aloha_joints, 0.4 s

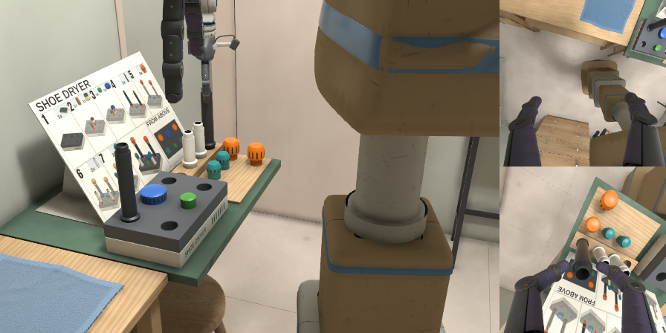R joints 82 57 -125 54 -51 20 -3, 363 -588 183, 0 0 -100, -13 99 0, 41, tips 0 -29 146, 0 29 146. L joints 129 36 -90 134 -84 38 -80, 266 221 502, 0 0 -100, 0 -100 0, 126, tips 0 75 146, 0 -74 147. Torso joints 663. Base. Camera 169 769 666, 5 -89 -45, -100 -6 -1
[2.243, 0.636, -1.570, 2.337, -1.469, 0.664, -1.403, 1.00, 0.000, 0.075, 0.146, 0.000, -0.074, 0.147, 1.425, 0.990, -2.181, 0.935, -0.896, 0.341, -0.044, 0.33, 0.000, -0.029, 0.146, 0.000, 0.029, 0.146, 0.663, 0.000, 0.000, 0.000]

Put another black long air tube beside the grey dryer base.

[2.243, 0.636, -1.570, 2.337, -1.469, 0.664, -1.403, 1.00, 0.000, 0.075, 0.146, 0.000, -0.074, 0.147, 1.414, 0.986, -2.179, 0.925, -0.888, 0.343, -0.043, 0.26, 0.000, -0.025, 0.146, 0.000, 0.024, 0.146, 0.663, 0.000, 0.000, 0.000]
